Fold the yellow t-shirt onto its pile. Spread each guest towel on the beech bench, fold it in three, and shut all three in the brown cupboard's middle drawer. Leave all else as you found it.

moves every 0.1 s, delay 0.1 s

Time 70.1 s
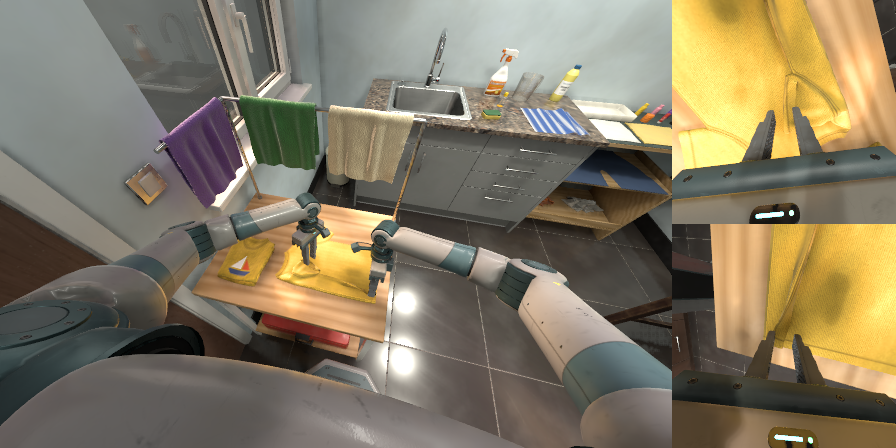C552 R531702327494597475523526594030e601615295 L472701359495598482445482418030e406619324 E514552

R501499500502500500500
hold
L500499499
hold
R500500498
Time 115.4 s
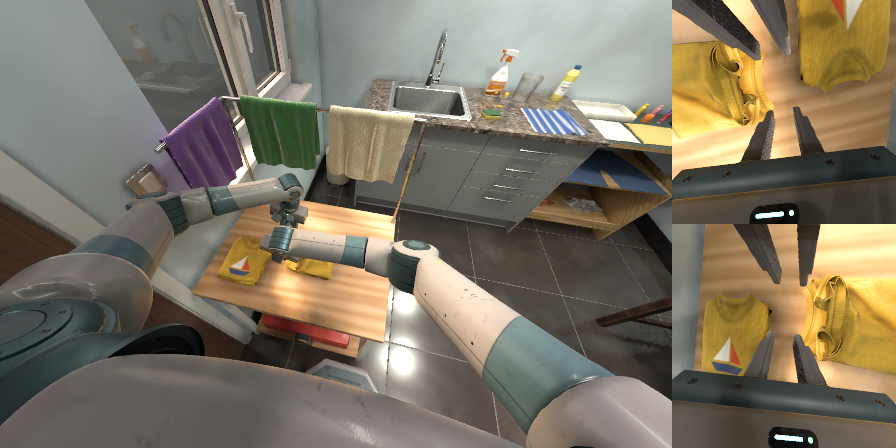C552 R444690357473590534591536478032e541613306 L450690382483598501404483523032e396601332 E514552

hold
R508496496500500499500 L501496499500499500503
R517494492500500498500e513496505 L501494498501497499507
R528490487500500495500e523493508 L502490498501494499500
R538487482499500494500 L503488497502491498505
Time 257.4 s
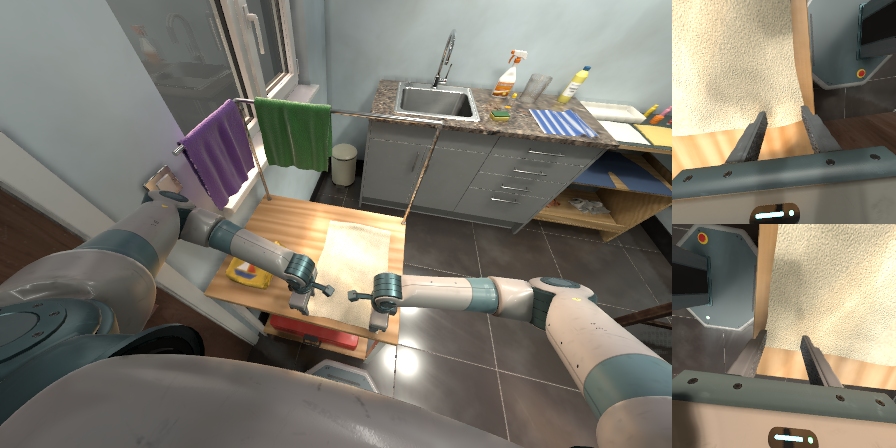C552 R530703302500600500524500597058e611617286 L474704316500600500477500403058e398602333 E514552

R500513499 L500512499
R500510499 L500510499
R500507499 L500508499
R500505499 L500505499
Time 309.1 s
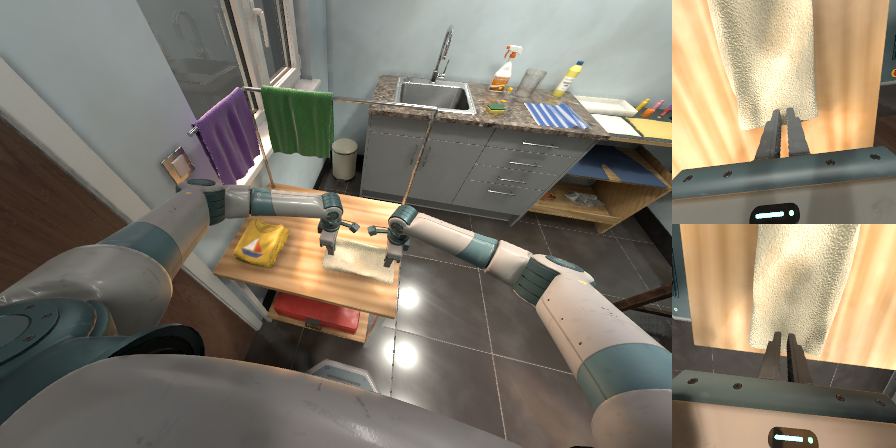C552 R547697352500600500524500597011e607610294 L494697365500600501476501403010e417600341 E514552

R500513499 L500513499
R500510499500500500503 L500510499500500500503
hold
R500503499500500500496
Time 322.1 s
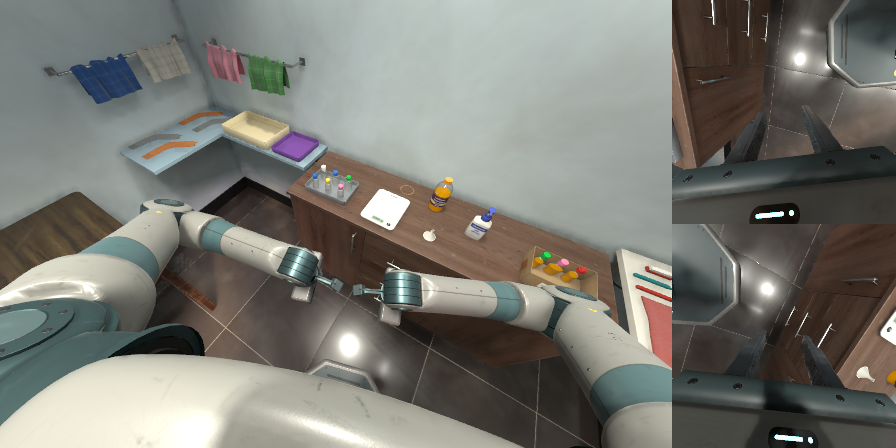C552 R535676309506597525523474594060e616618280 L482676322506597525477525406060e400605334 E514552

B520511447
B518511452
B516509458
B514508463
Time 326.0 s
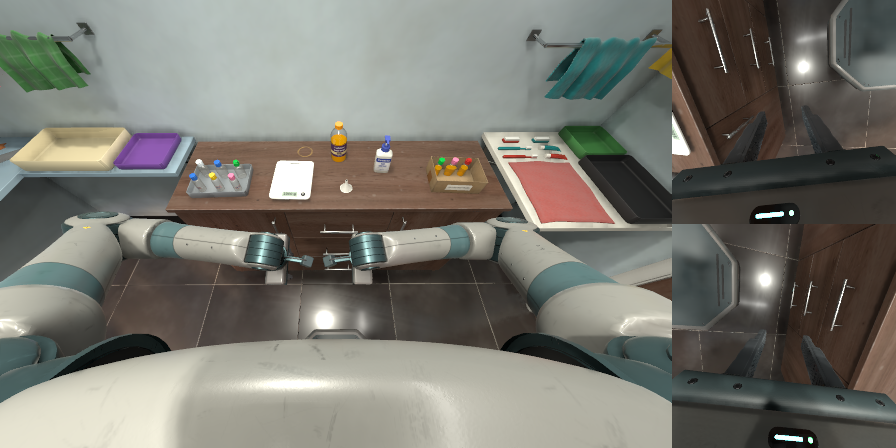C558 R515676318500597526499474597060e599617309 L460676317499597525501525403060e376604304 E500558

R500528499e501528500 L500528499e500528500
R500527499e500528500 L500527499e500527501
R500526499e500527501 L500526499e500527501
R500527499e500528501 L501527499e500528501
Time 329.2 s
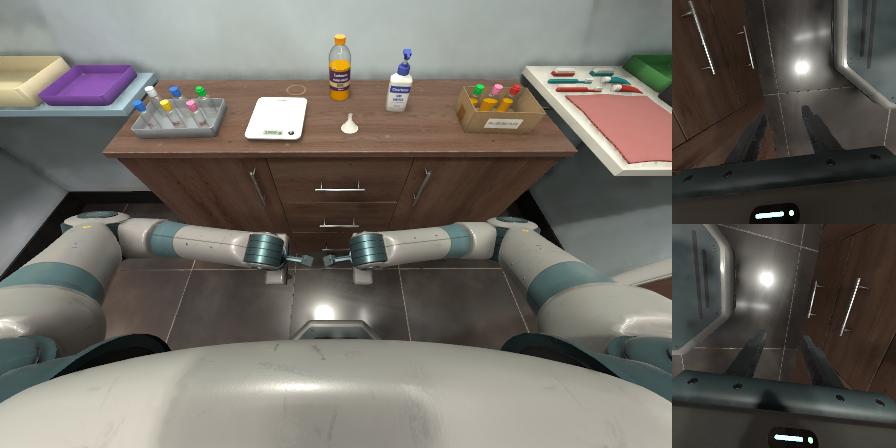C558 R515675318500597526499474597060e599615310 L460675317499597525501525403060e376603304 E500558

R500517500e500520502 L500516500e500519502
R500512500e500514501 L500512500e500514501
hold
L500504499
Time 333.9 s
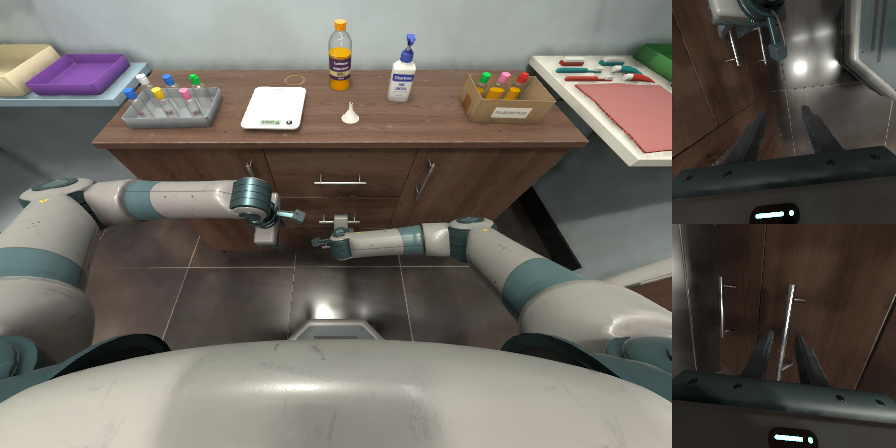C558 R502698375499567574499426567037e581621313 L456653334500598521501521402060e372587311 E500558

hold
hold
L500498501
R501499500500500499486
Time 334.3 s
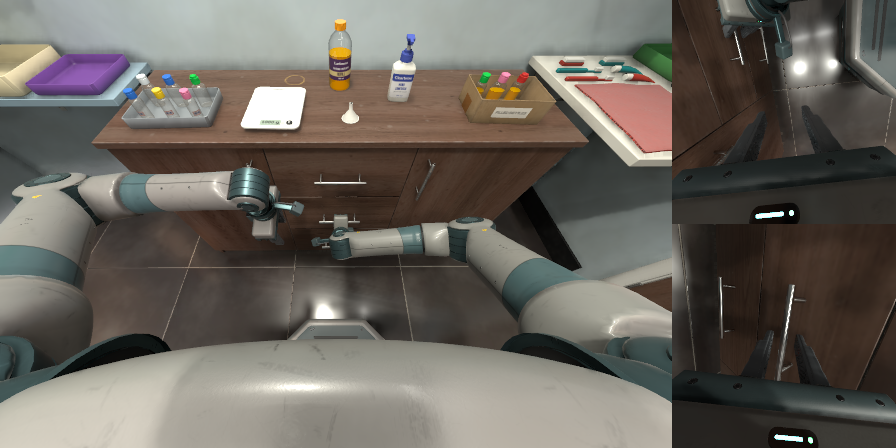C558 R502698375499567574499426567037e580621313 L456651335500598521501521402060e372585312 E500558

hold
hold
hold
hold
R500499499500500501486
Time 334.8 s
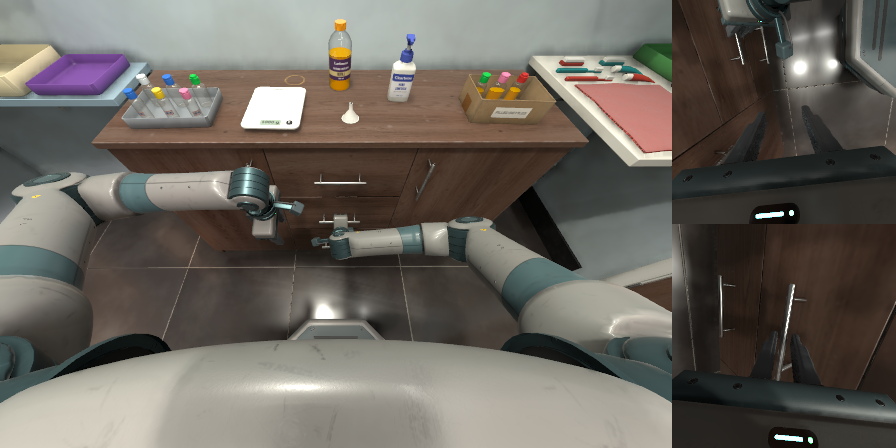C558 R502698375500567574499426567023e580621313 L456651335500598521501521402060e372585312 E500558

hold
hold
hold
R500498500501500500494
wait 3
R500498499
R500498496
R500498491
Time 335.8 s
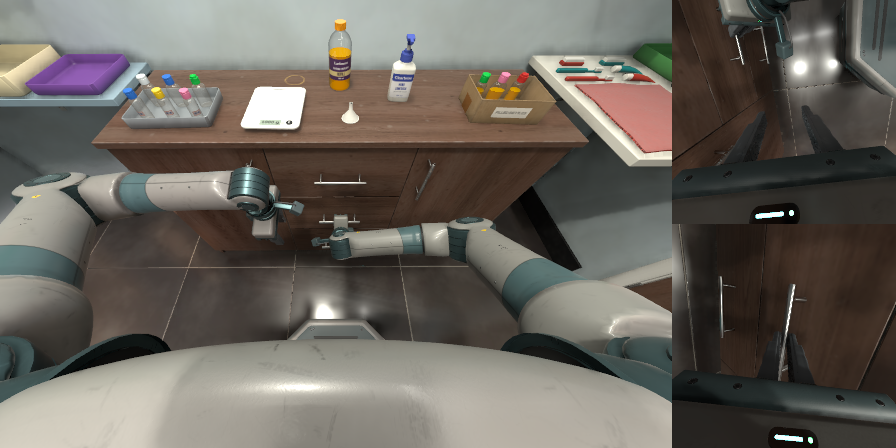C558 R502699375499567574499426567012e580622313 L456651335500598521501521402060e372585312 E500558

R500498484
R500498476
R500499467
R500499462
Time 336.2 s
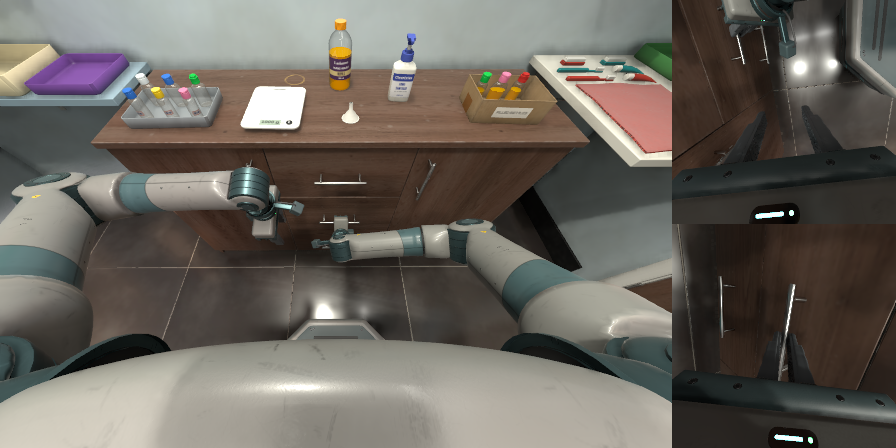C559 R502698372500566575499425566012e581623310 L456651335500598521501521402060e372585311 E500558

R500499461
R500499461
R500499460
R500499460
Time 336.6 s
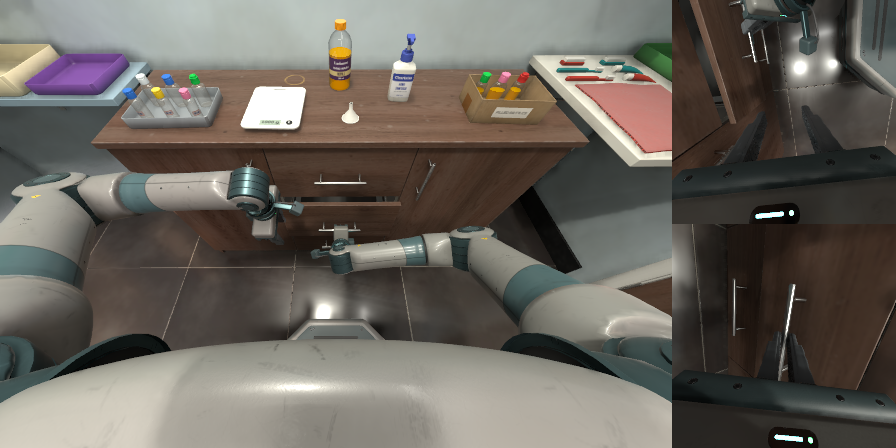C558 R502698363500566575499425566012e582626308 L456651335500598521501521402060e372585311 E500558

R500499460
R500499460
R500499460
R500499460
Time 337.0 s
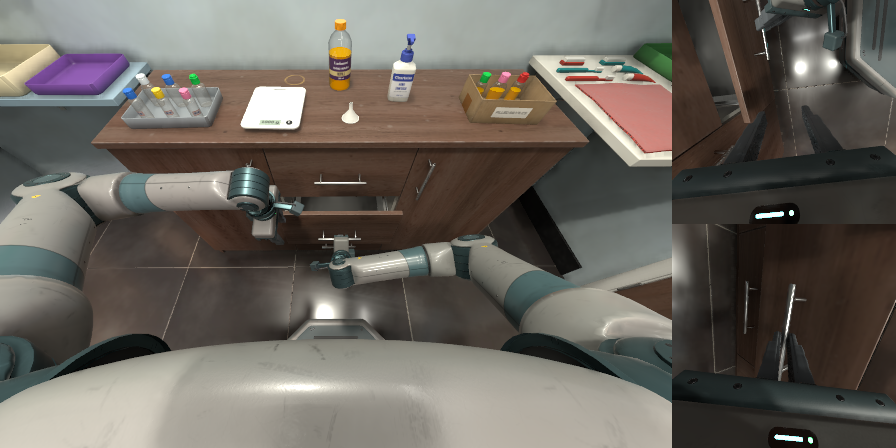C558 R502698353500566575499425566012e584629304 L456651335500598521501521402060e372585311 E500558

R500499460
R500499460
R500499460
R500499460
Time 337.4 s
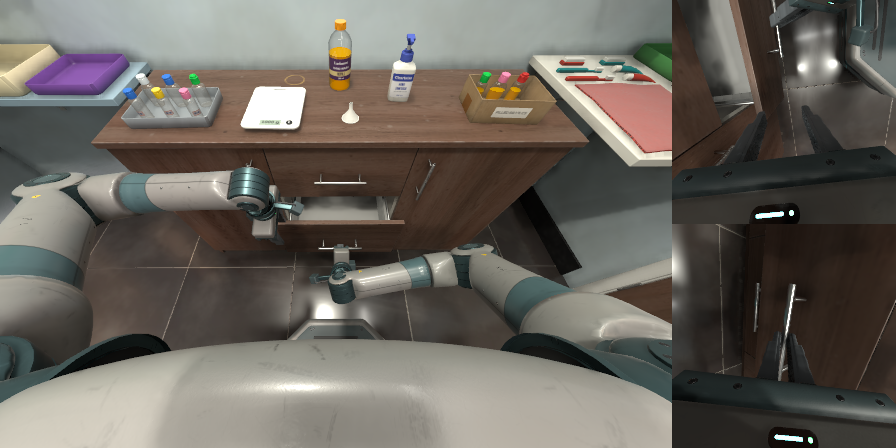C558 R502698342500565576499424565012e584633298 L456651335500598521501521402060e372585312 E500558

R500499460
R500499459
R500499459
R500499459
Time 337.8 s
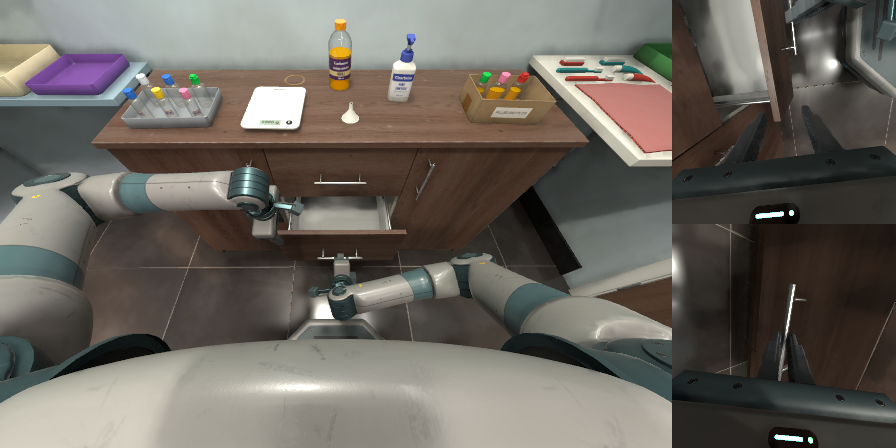C558 R503698332500565576499424565012e584637293 L456651335500598521501521402060e372585312 E500558

R500499459499500500500
R500499460
R500499463
R500499466
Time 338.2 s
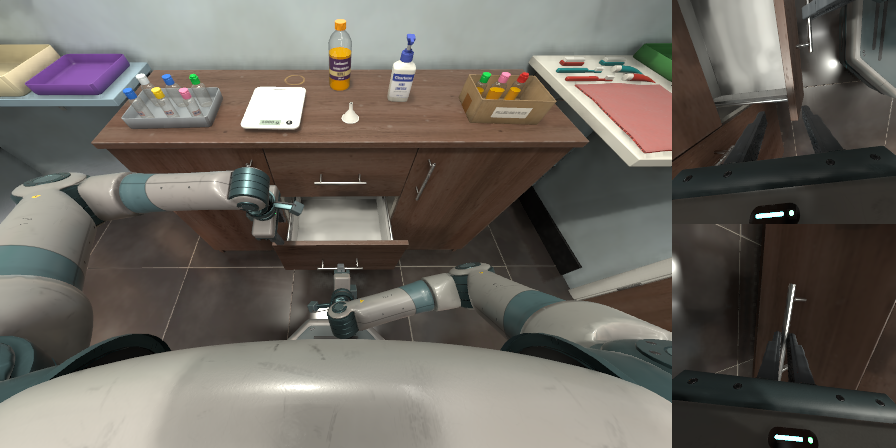C558 R503698323500565576499424565012e584639289 L456651335500598521501521402060e372585312 E500558

R499499472500499500500
R499499477
R499499483
hold
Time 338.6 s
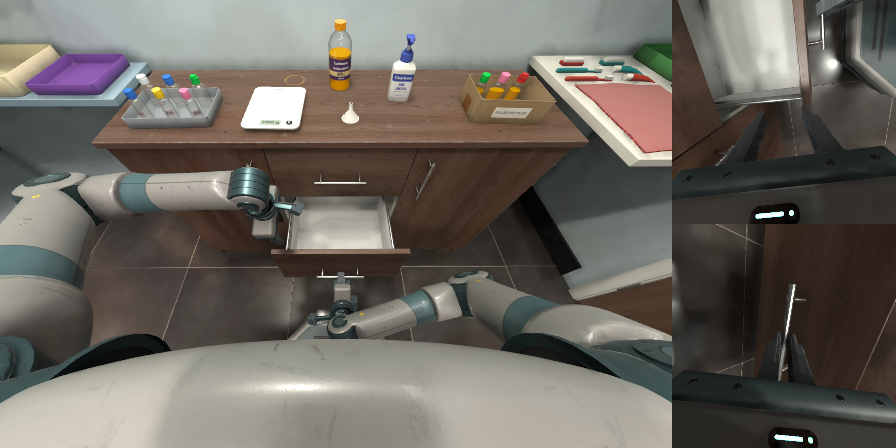C558 R503698315500564576499424564012e584642285 L456651335500598521501521402060e372585312 E500558

hold
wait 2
R499499490
R499499488
R499499485
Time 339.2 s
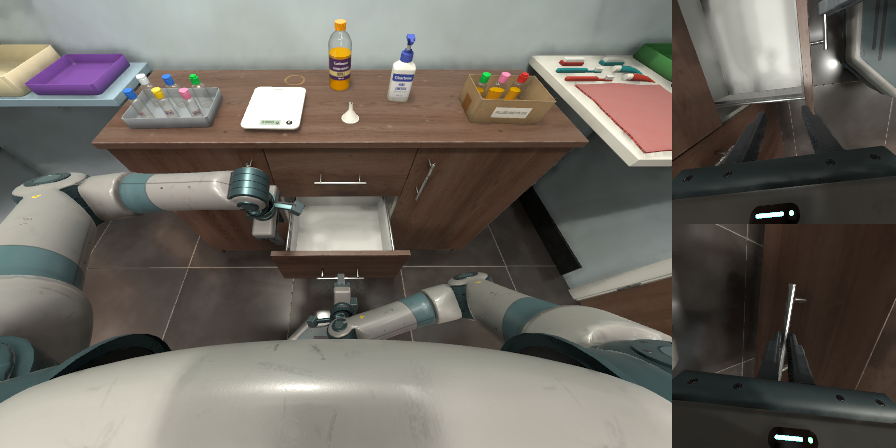C558 R503698315500564577499423564012e583642284 L456651335500598521501521402060e372585312 E500558

R499498484
R499498483
R499498484
R499498484
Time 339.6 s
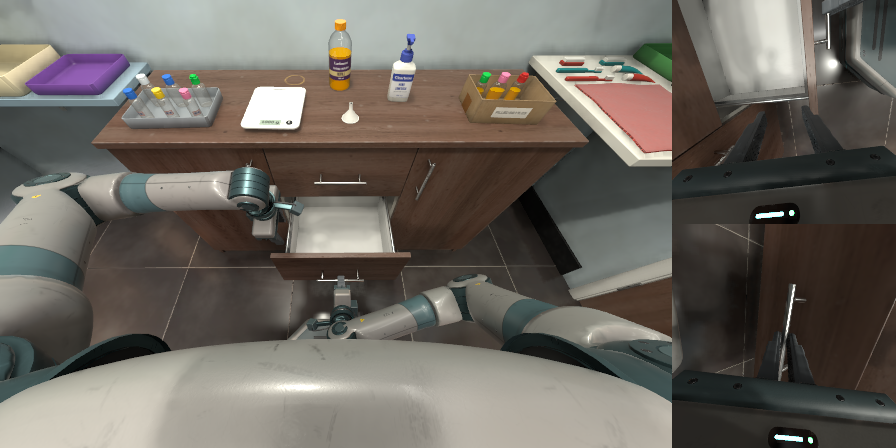C558 R503698312500564577499423564012e583643283 L456651335500598521501521402060e372585312 E500558

R499498484
R499498484
R499498484
R500498484
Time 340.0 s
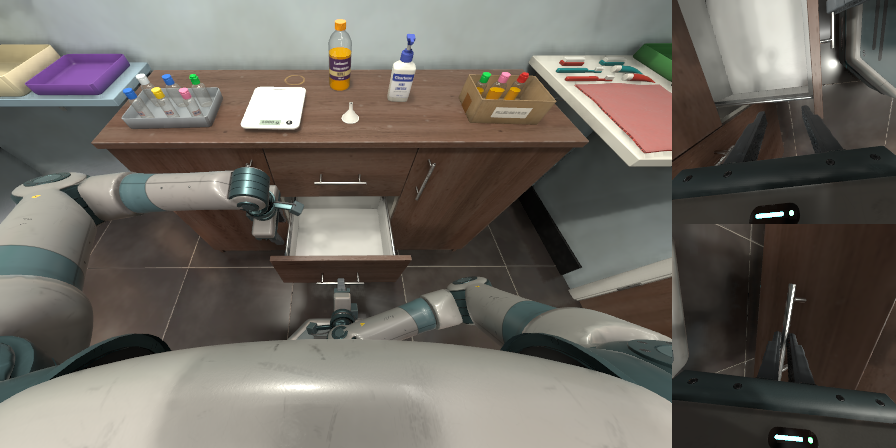C558 R503698310500564576499424564012e583644282 L456651335500598521501521402060e372585312 E500558

R500498484
R500498484
R499498484e498502497
R499498484e498502498
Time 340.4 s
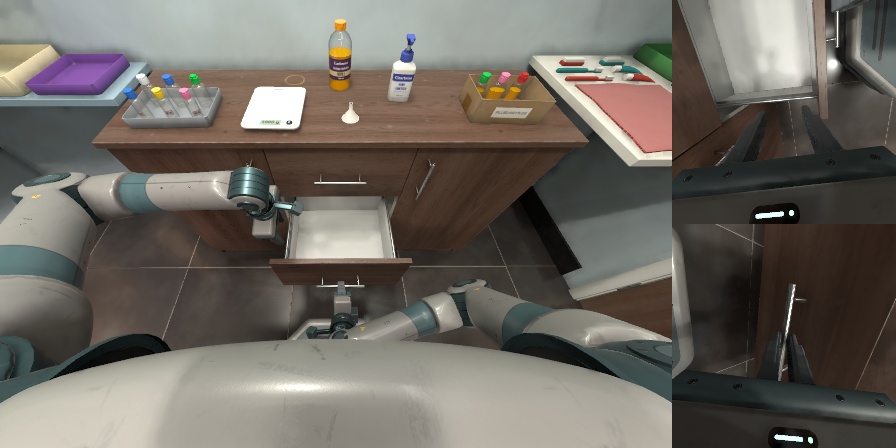C558 R503698307500564576499424564012e583644280 L456651335500598521501521402060e372585312 E500558

R500498484
R500498484
R500498484
R500498484
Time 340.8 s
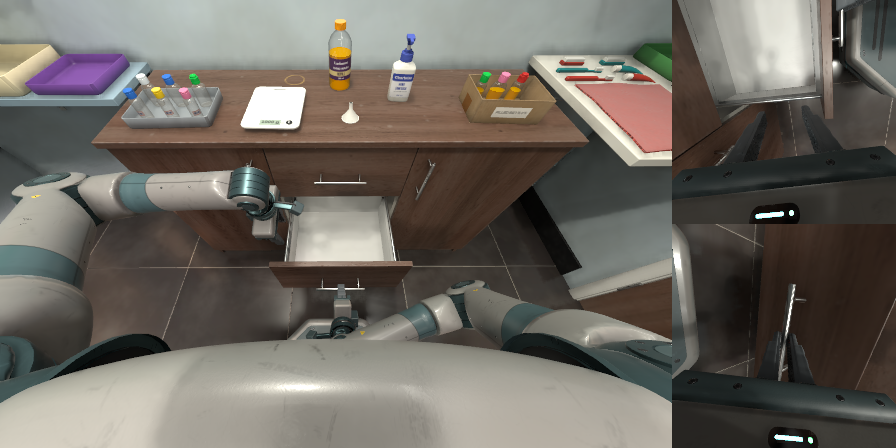C558 R503698305500564576499424564012e583645280 L456651335500598521501521402060e372585312 E500558

R500498485e501504489
R500498484e502505485
R500498484e503506481
R500498484e504507480
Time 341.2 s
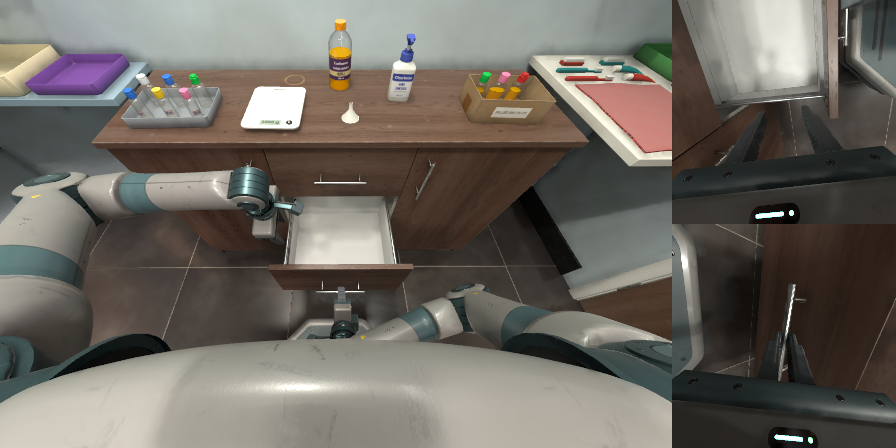C558 R503698302500564576499424564012e583646276 L456651335500598521501521402060e372585312 E500558

R500498484e504507480
R500498484e503507480
R500498484e503506480
R500498484e503506479
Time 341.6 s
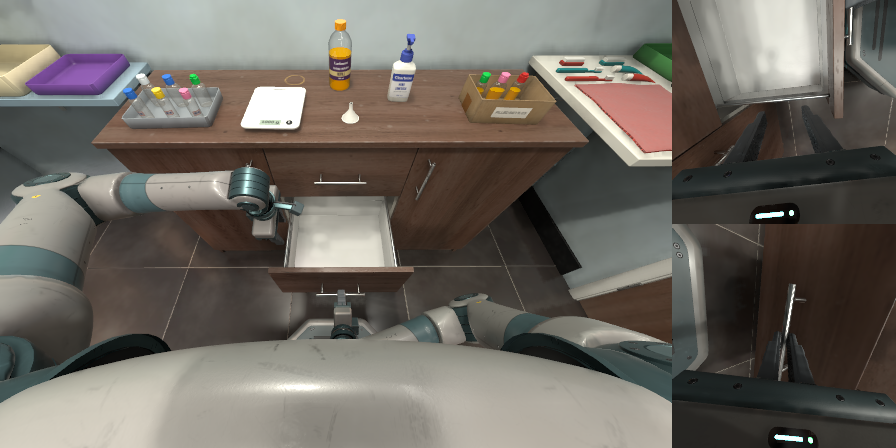C558 R503698300500564576499424564012e584647272 L456651335500598521501521402060e372585312 E500558

R500498484e503505479
R500498485e502505482
hold
R500498489498500500500
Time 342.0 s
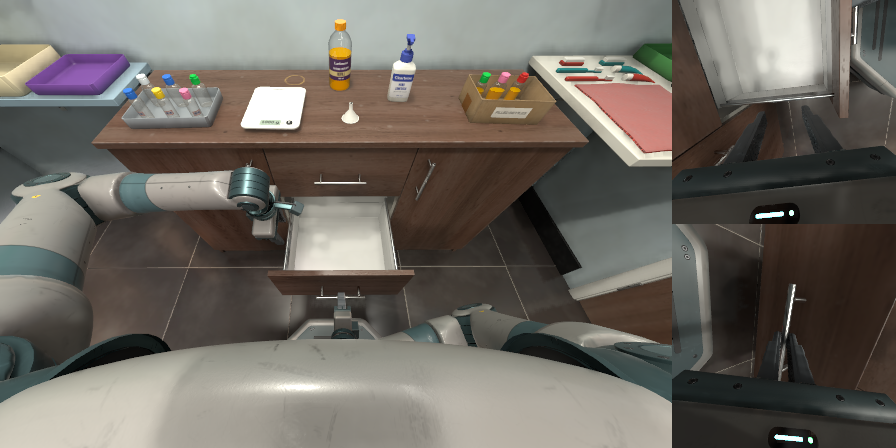C558 R503698298499564577499423564012e585649267 L456651336500598521501521402060e372585312 E500558

hold
hold
hold
R500498487498500500528e501502491
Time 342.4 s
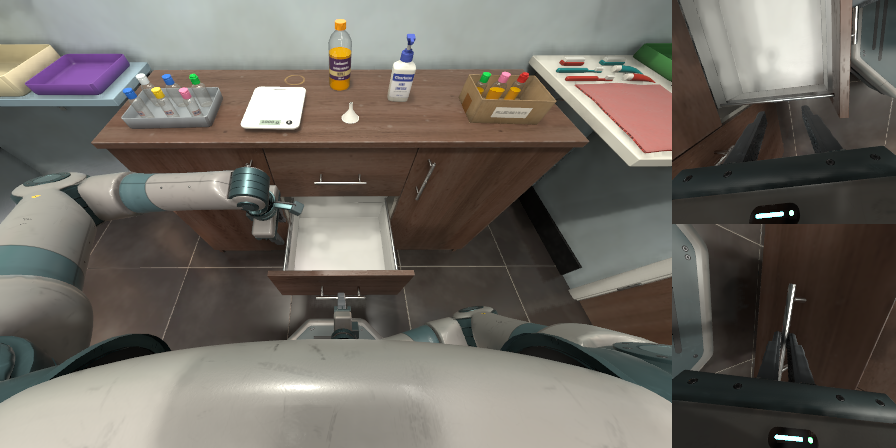C558 R503698298500565576499424565012e585649266 L456651335500598521501521402060e372585312 E500558

R500497485497500500529e502503487
R501496486496500500500e503502488
R502496490495500500500e504501492
R502491490494500500500e505501488
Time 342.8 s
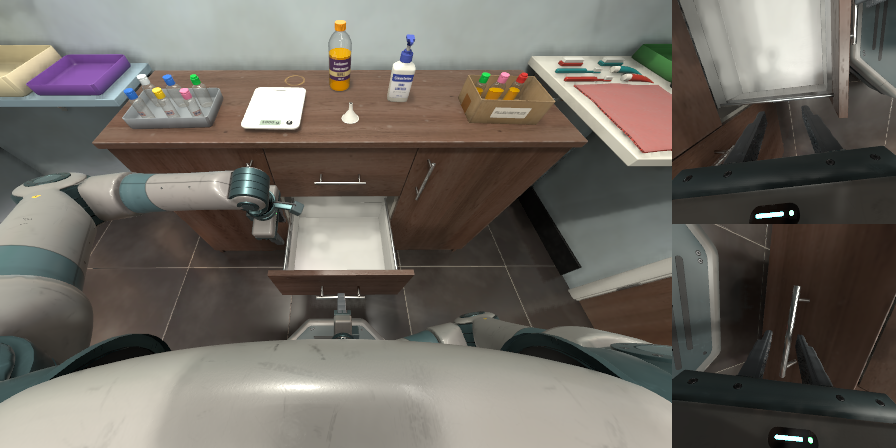C558 R503698294499568574499426568041e586650263 L456651336500598521501521402060e372585312 E500558

R503487488493500500503e507503481
R504483488493500500500e507504475
R505481490494500500500e507504473
R504482493495500500500e505503476
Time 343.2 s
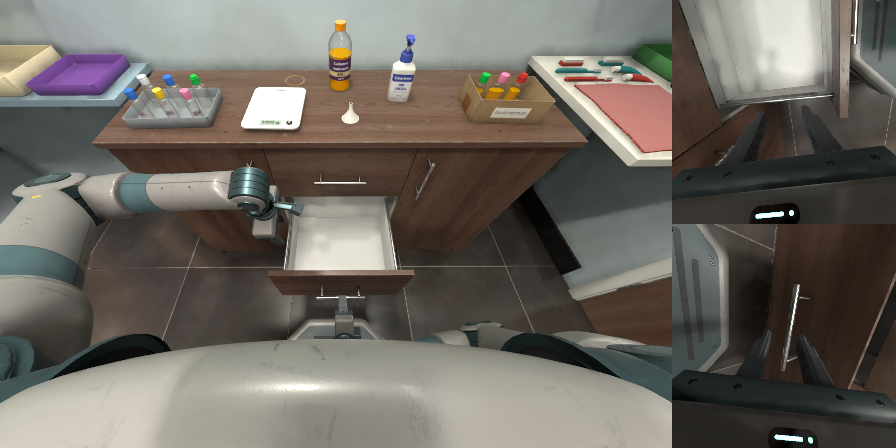C558 R504694291499573569499431573044e587651258 L456652336500598521501521402060e372585312 E500558

R504486495e504502481
R503491497e502501488
Re501501494
R501497499500500500500
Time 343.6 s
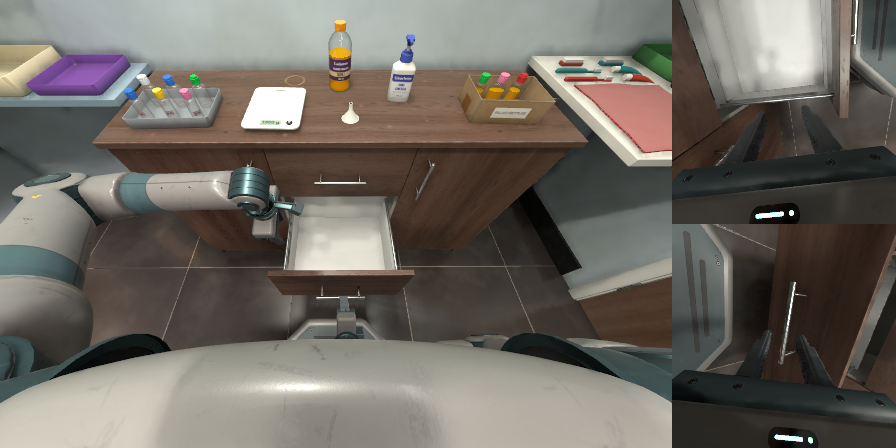C558 R505690289499575566499434575044e588652251 L456651336500598521501521402060e372585312 E500558

hold
R500499500
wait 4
R500500500
hold
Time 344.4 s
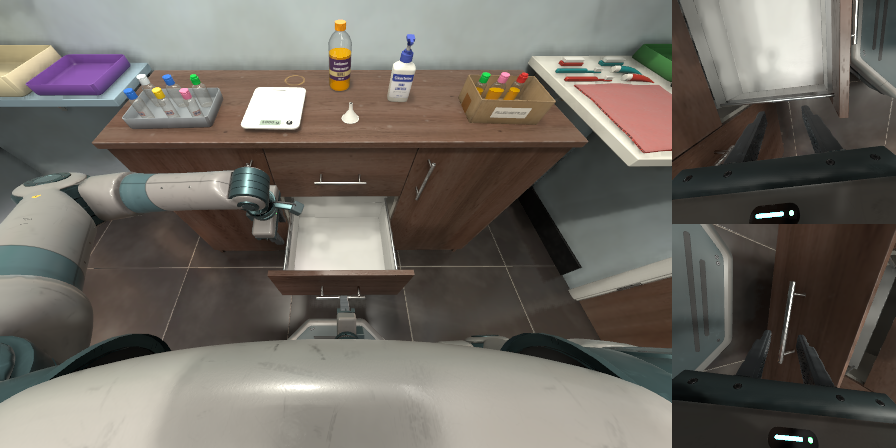C558 R505690289499575566499434575044e588652251 L456651336500598521501521402060e372585312 E500558

hold
R501499500 L501498499
R501496500e501497500 L501496499e500494501
R501493500e501493500 L500492499e500491501
R500488500e500488500 L500488499e500487501
R500484500e500484500 L500484499e500484500
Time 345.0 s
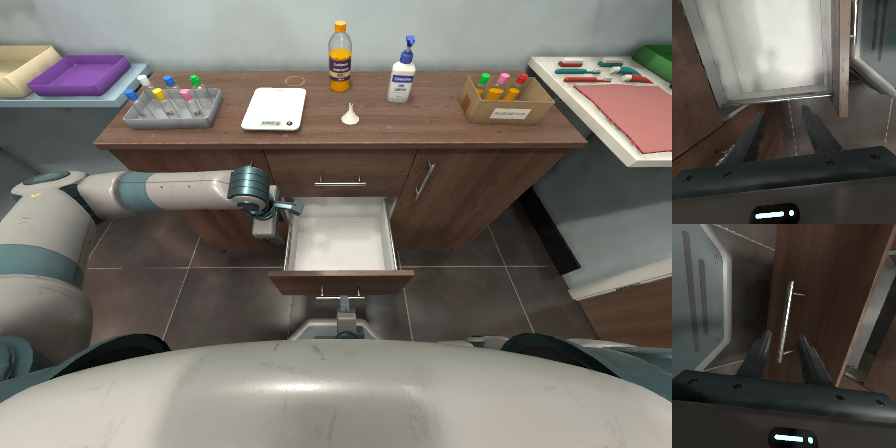C558 R505689289499575566499434575044e589652251 L456651336500598521500521402060e372584312 E500558

R500480499e500480500 L501479499e500480500
R500476499e500476500 L501475500e500476500
R500472499e500473500 L501471500e500473500
R500468500e500471501 L500467500e500470501
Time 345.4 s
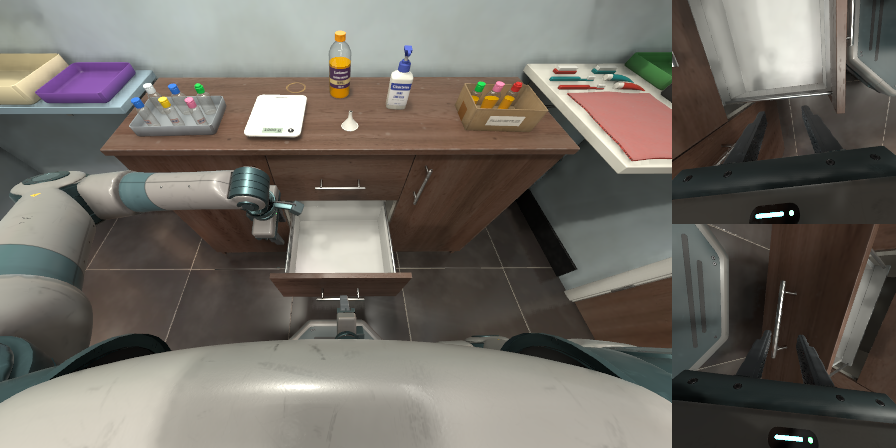C558 R505689289499575566499434575044e588652251 L456651336500598521501521402060e372584313 E500558

R501464500e499471501 L500464499e500468501
R501466500e499471501 L500466499e500469501
R500467499e500471501 L500467499e500469501
R500470499e500471500 L500470499e500470500
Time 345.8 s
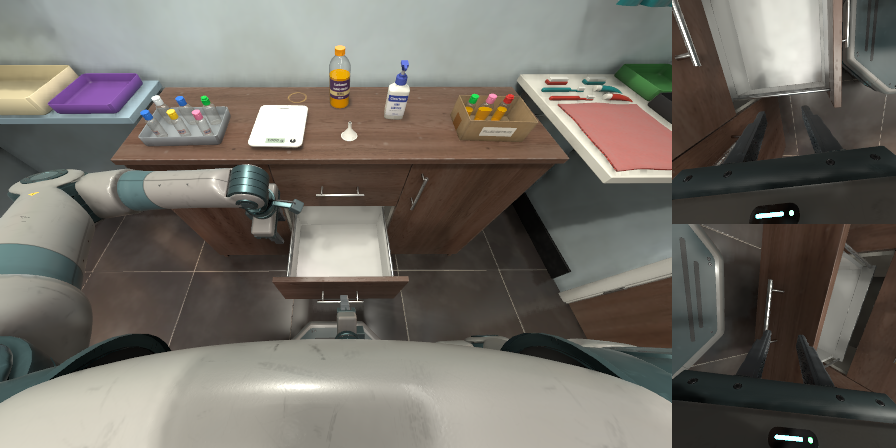C558 R505688289499575566499434575044e588652251 L456650336500598521501521402060e372584313 E500558

R500470499e500471500 L500470499e500471500
R500471500e500471500 L501471499e500471500
R500470500e500471501 L501470499e500471500
R500471500e500471501 L501471499e500472500
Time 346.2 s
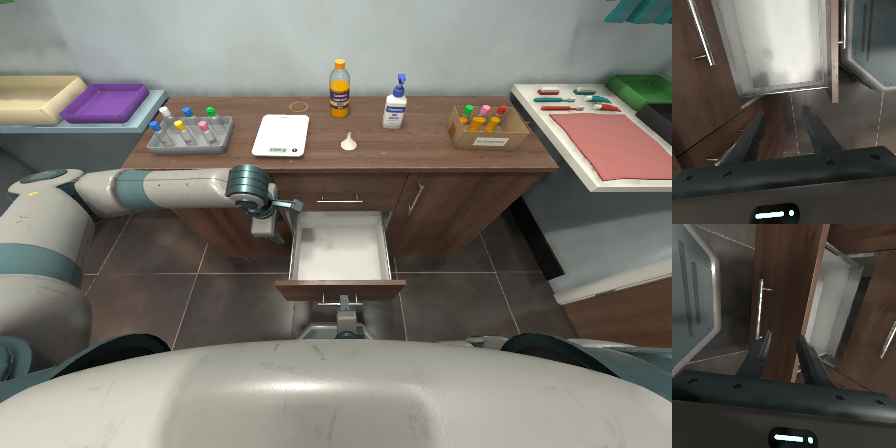C558 R505688289499575566499434575044e588652251 L456650336500598521501521402060e372584313 E500558

R501471499e500471501 L501470499e500471500
R501471499e501471500 L500471499e500472500
R501470499e500471500 L500469500e500471500
R500471499e500471500 L500470500e500471500
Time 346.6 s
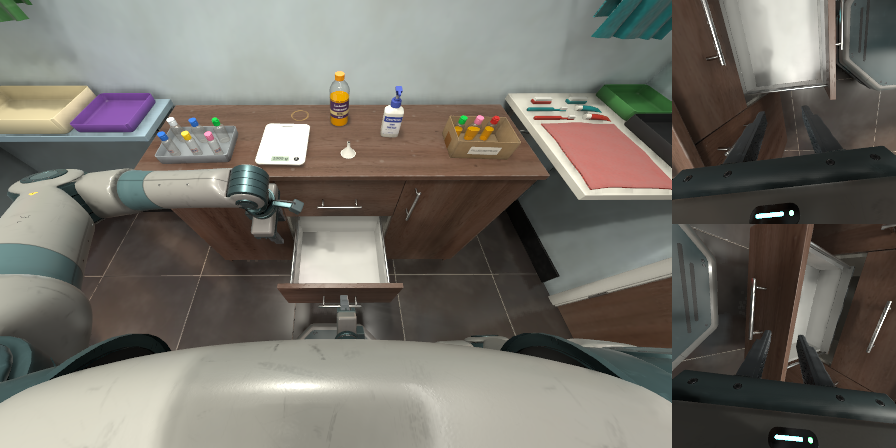C558 R505688289499575566499434575044e588653251 L456650336500598521501521402060e372585313 E500558

R500471499e500471501 L501471499e500471500
R500470500e500471501 L501470499e500471500
R500470500e500471501 L501470499e500471500
R501471500e500471501 L501470499e500471500
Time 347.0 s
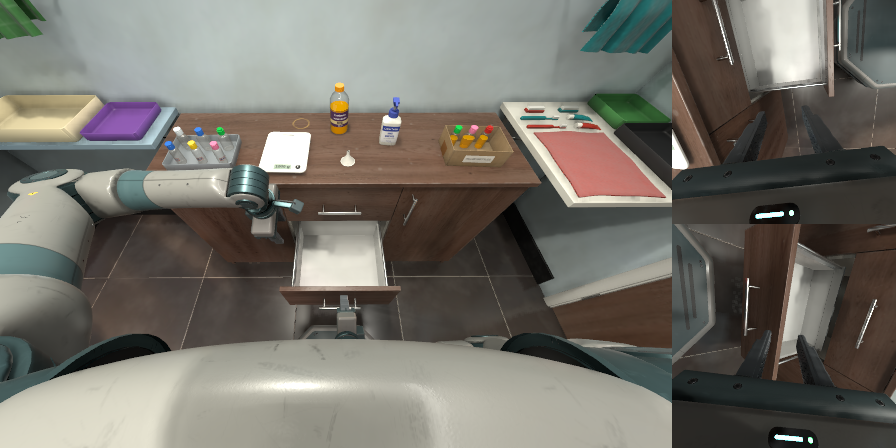C558 R505688289499575566499434575044e588653251 L456650336500598521501521402060e372585313 E500558

R501472499e500471500 L500471499e500472500
R501470499e500471500 L500470499e500471500
R500470499e500471500 L500470499e500471500
R500471499e500471501 L501471499e500471500
